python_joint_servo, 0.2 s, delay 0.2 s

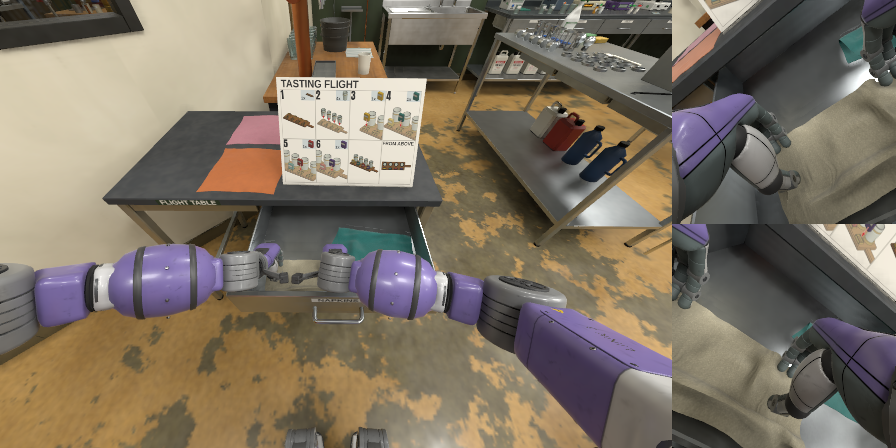R joints 66 19 -83 93 8 -75 82, 470 14 744, 0 0 -100, 100 0 0, 33, tips 15 23 124, 21 71 125, 4 70 125, -13 71 122. L joints 78 49 -98 104 13 -55 87, 473 171 744, 0 -1 -100, -100 0 0, 32, tips 15 -23 124, 21 -71 125, 4 -70 125, -12 -71 122. Torso joints 450. Base. Head 0 50. Camera 155 0 1331, 64 0 -77, 0 -100 0
right.servo_j([1.159, 0.334, -1.450, 1.625, 0.138, -1.308, 1.425])
right.gripper.move(0.033)
right.move_thumb(0.015, 0.023, 0.124)
right.move_index(0.021, 0.071, 0.125)
right.move_middle(0.004, 0.070, 0.125)
right.move_ring(-0.013, 0.071, 0.122)
left.servo_j([1.356, 0.850, -1.703, 1.822, 0.232, -0.956, 1.526])
left.gripper.move(0.032)
left.move_thumb(0.015, -0.023, 0.124)
left.move_index(0.021, -0.071, 0.125)
left.move_middle(0.004, -0.070, 0.125)
left.move_ring(-0.012, -0.071, 0.122)
torso.move(0.450)
base.move(0.000, 0.000, 0.000)
head.move(-0.001, 0.871)

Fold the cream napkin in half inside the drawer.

right.servo_j([1.143, 0.324, -1.454, 1.586, 0.119, -1.276, 1.430])
right.move_middle(0.004, 0.071, 0.125)
left.servo_j([1.330, 0.833, -1.700, 1.784, 0.207, -0.935, 1.536])
left.move_thumb(0.015, -0.023, 0.125)
left.move_ring(-0.013, -0.071, 0.121)
